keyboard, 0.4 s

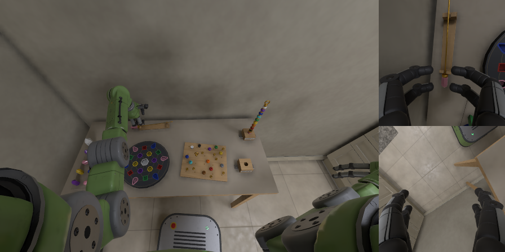R 647 591 156, 0 100 0, -83 0 56, 126, tips 18 -74 147, 18 74 147, -18 74 147, -18 -74 147. L -292 702 560, 9 96 26, 12 24 -96, 30, tips 18 23 130, 18 -23 131, -18 -23 131, -18 23 131. Base. Camera 811, 0 81 58, 100 0 0

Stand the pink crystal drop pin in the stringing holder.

L> d6 f47 w4 x10 thumb 0 -5 1 index 0 5 0 middle 0 5 0 ring 0 -5 0
